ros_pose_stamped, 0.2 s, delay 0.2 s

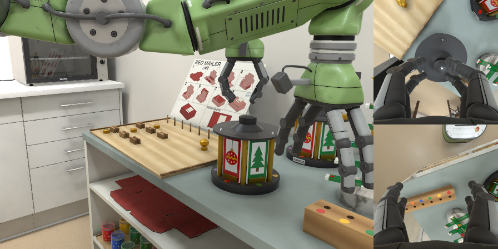R 484 -333 175, 0 0 -100, 0 100 0, 126, tips 18 -74 147, 18 74 147, -18 74 147, -18 -74 147. L 545 13 216, 0 0 -100, 83 -56 0, 37, tips 18 26 146, 18 -26 146, -18 -26 146, -18 26 146. Base. Camera 135 -702 353, 33 91 -25, 94 -34 1
right_pose: {position: {x: 0.4835, y: -0.3328, z: 0.1753}, orientation: {x: 0.000, y: -1.000, z: -0.001, w: 0.001}}
right_gripper: {position: 0.1261}
right_thumb: {thumb_x: 0.0184, thumb_y: -0.0738, thumb_z: 0.1467}
right_index: {index_x: 0.0184, index_y: 0.0737, index_z: 0.1467}
right_middle: {middle_x: -0.0184, middle_y: 0.0737, middle_z: 0.1467}
right_ring: {ring_x: -0.0184, ring_y: -0.0737, ring_z: 0.1467}
left_pose: {position: {x: 0.5447, y: 0.0125, z: 0.2157}, orientation: {x: 0.883, y: 0.468, z: 0.001, w: 0.001}}
left_gripper: {position: 0.0369}
left_thumb: {thumb_x: 0.0181, thumb_y: 0.0264, thumb_z: 0.1460}
left_index: {index_x: 0.0184, index_y: -0.0264, index_z: 0.1463}
left_middle: {middle_x: -0.0184, middle_y: -0.0265, middle_z: 0.1463}
left_ring: {ring_x: -0.0184, ring_y: 0.0262, ring_z: 0.1461}
base: {forward: 0.0000, left: 0.0000, turn_left: 0.000}

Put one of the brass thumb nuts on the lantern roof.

right_pose: {position: {x: 0.4836, y: -0.3317, z: 0.1757}, orientation: {x: 0.000, y: -1.000, z: 0.000, w: 0.001}}
left_pose: {position: {x: 0.5296, y: 0.1030, z: 0.1970}, orientation: {x: 0.836, y: 0.549, z: 0.000, w: 0.000}}
left_thumb: {thumb_x: 0.0181, thumb_y: 0.0265, thumb_z: 0.1460}
left_index: {index_x: 0.0184, index_y: -0.0264, index_z: 0.1462}
left_middle: {middle_x: -0.0184, middle_y: -0.0264, middle_z: 0.1462}
left_ring: {ring_x: -0.0184, ring_y: 0.0263, ring_z: 0.1461}
base: {forward: 0.0000, left: -0.0001, turn_left: 0.000}
